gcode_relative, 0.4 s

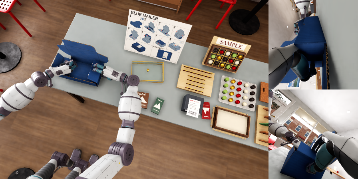R 735 -74 897, 11 84 -53, 6 53 85, 62, tips 21 7 154, 30 88 154, 6 90 154. L 778 156 845, 91 4 -40, -16 95 -27, 0, tips 25 -50 133, 31 -68 136, 8 -56 78. Base. Camera 377 -411 1936, 29 6 -96, 29 -96 2

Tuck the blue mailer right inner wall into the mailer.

T1 G91 G1 X-0.1 Y-3.4 Z-8.5 A-0.4 B0.2 C0.0 S51.1
T1 M100 (thumb) -0.3 4.6 -0.1
T1 M100 (index) 0.0 -4.6 0.1
T1 M100 (middle) 0.1 -4.2 0.0
